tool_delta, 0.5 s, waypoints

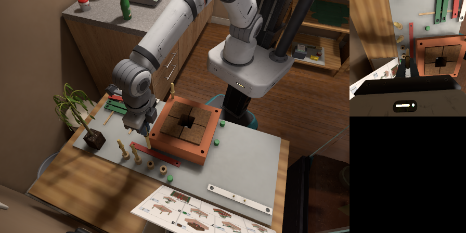R -103 551 337, 0 100 -1, 37 1 93, 11. Camera 797, -1 82 57, 100 1 0

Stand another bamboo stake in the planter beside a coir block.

R517565498499500500489
